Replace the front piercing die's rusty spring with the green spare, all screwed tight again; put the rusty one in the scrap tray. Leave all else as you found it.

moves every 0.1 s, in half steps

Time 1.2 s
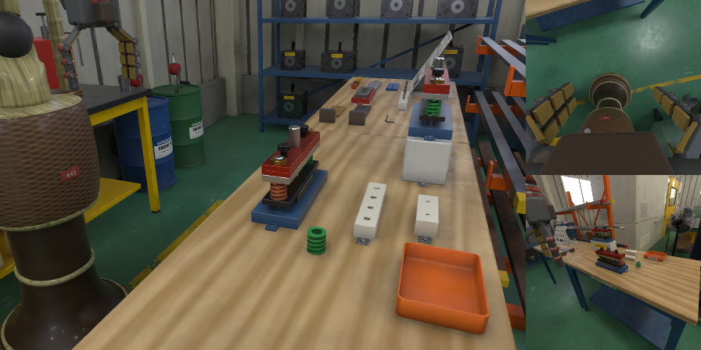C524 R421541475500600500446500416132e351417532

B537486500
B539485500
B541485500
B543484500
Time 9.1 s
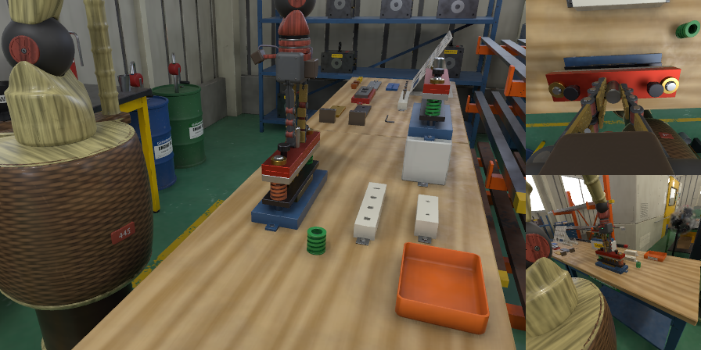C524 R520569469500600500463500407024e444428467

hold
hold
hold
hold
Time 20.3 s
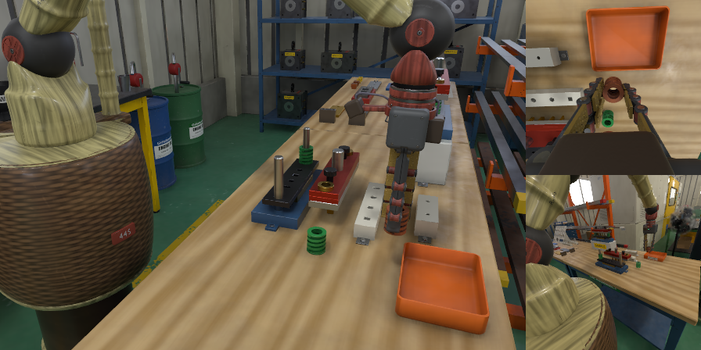C524 R558581396499600501464501407033e475459431

R565530429
R551524444
R536514461
R516504481
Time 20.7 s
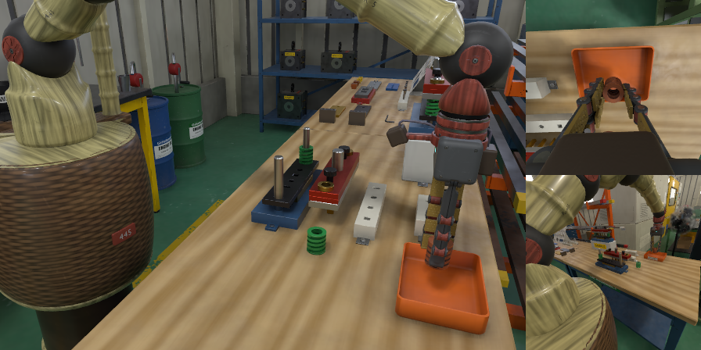C524 R570587384499600501464501407033e482474424

hold
hold
hold
R500510500
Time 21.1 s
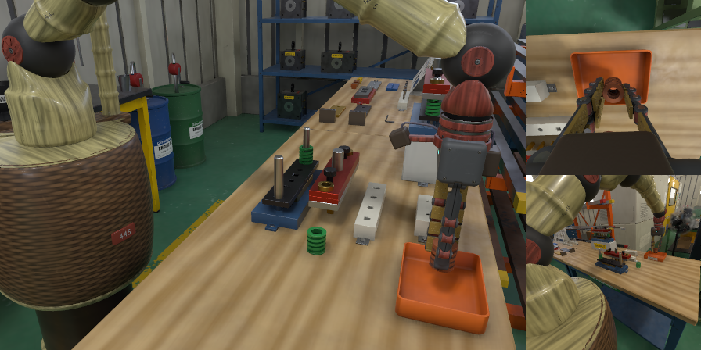C524 R571587384500600500464500407033e483475424

R500526498
R498542500
R498544500
R496536502
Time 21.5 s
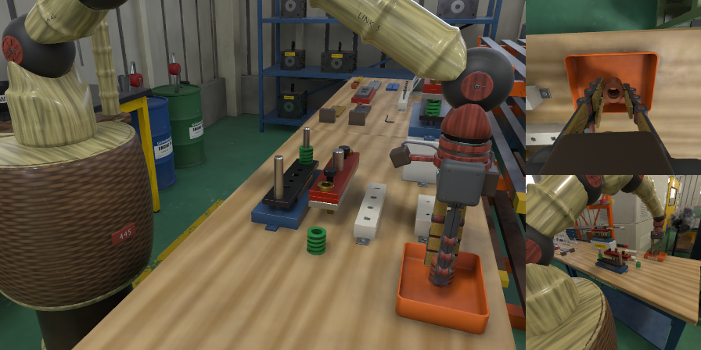C524 R571596383499600501464500407033e485480423

R498524500498500498517
R498508500
R494500501500500500500
hold
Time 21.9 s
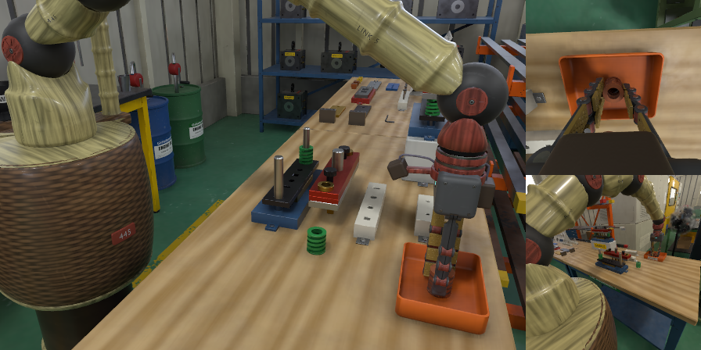C524 R571599384500600500464500407033e485482423

hold
hold
R498496500
hold
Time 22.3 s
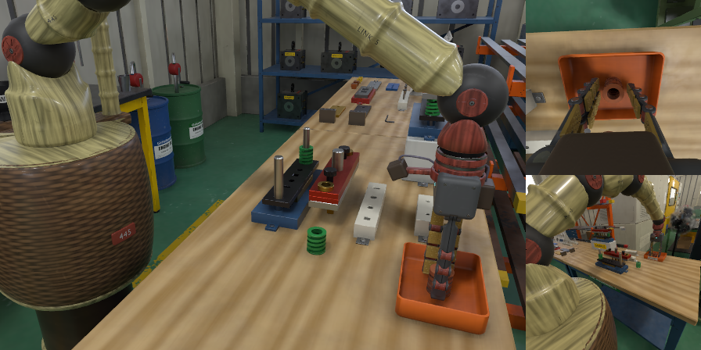C524 R571599384500600500464500407050e485482423

hold
hold
R496480500
R494460499
R490444505
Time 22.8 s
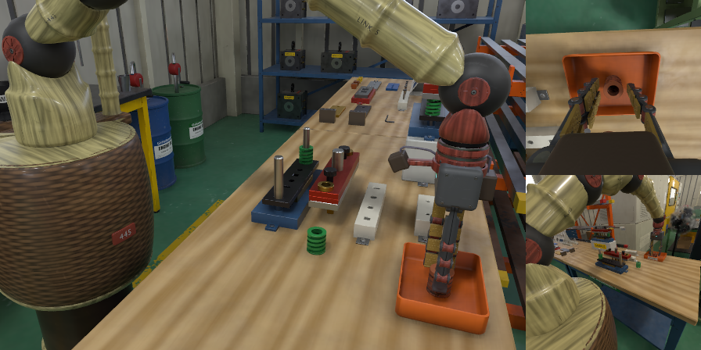C524 R571596384500600500464500407050e484480423

R479444512
R466460523
R451478532
R440490541
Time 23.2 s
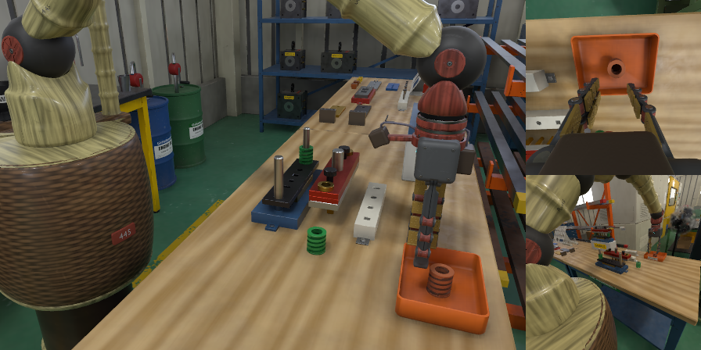C524 R563588389500600500464500407050e479469426

R431494548
R423496553
R417496557
R414494559
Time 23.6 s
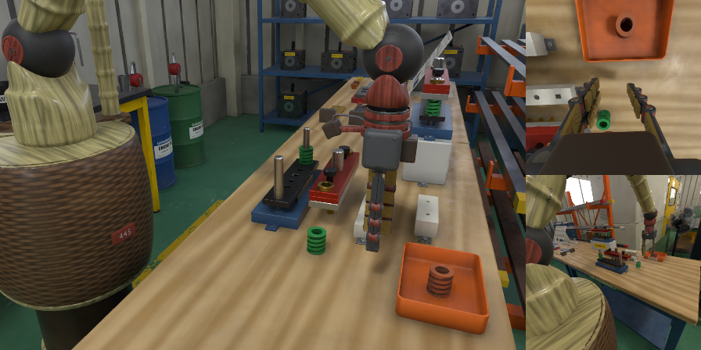C524 R547588400501600499464500407050e471456432

R414496559
R419496557
R423498553
R438496543
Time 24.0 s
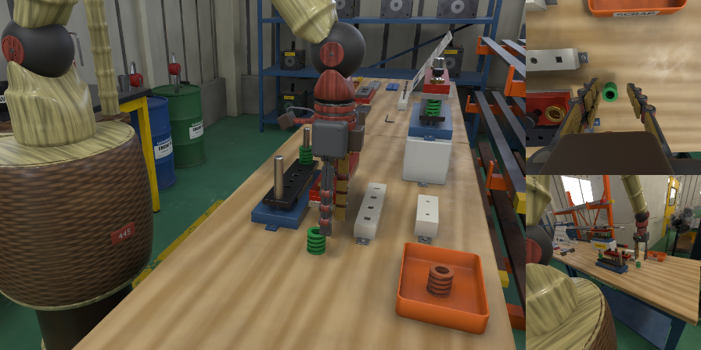C524 R531588412501600499464500407050e461446439

R457496528
R479496512
R492498503
hold
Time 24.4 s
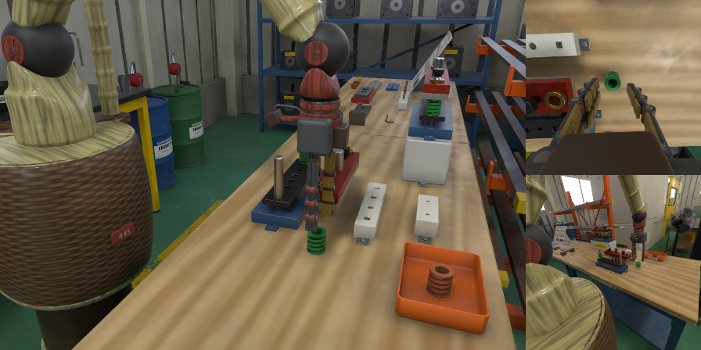C524 R527588415500600500464500407050e459443441

hold
R500510500
R502526500
R500540500
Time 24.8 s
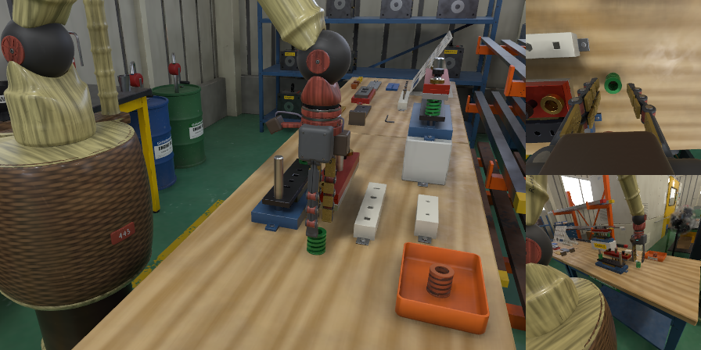C524 R528592415500600500464500407050e460445440

R500542500
R498538500
R496530500
R496516500
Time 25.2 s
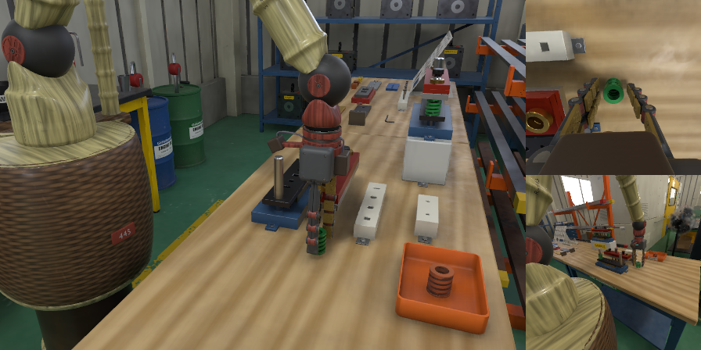C524 R528600415500600500464500407050e464450439

hold
hold
R498496500500500498472
hold
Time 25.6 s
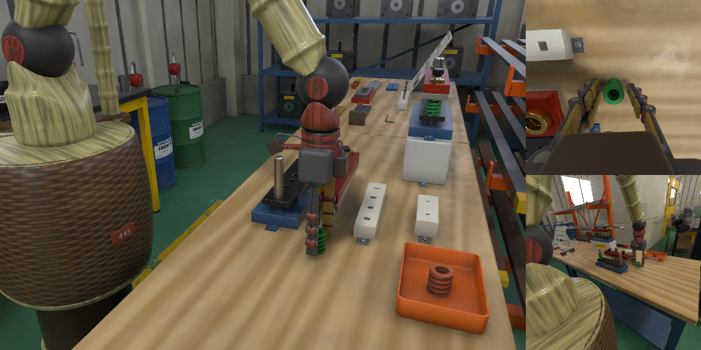C524 R528600415500600500464500407050e465450438

hold
hold
hold
hold
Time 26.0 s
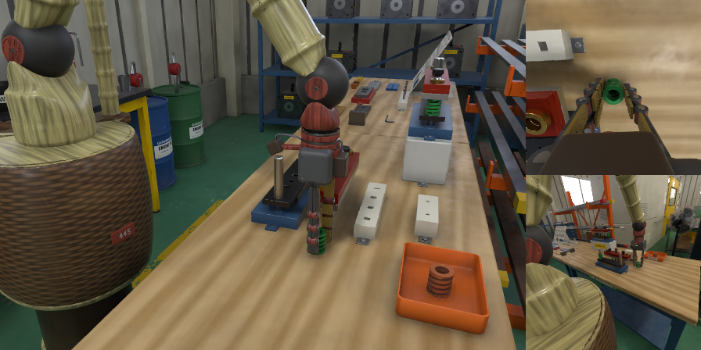C524 R528601415500600500464500407034e464450438

hold
hold
hold
hold
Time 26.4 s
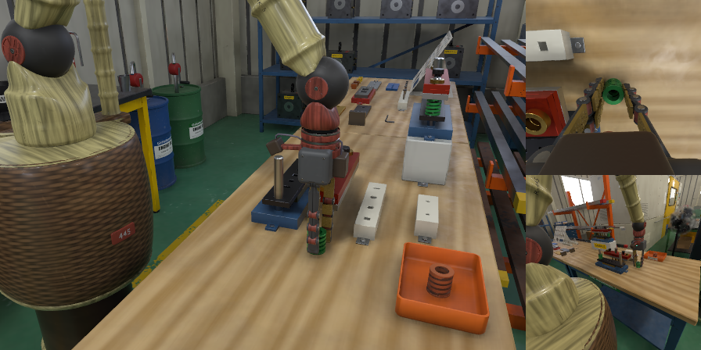C524 R528601415500600500464500407033e464450438

hold
hold
R498478500
R498460500
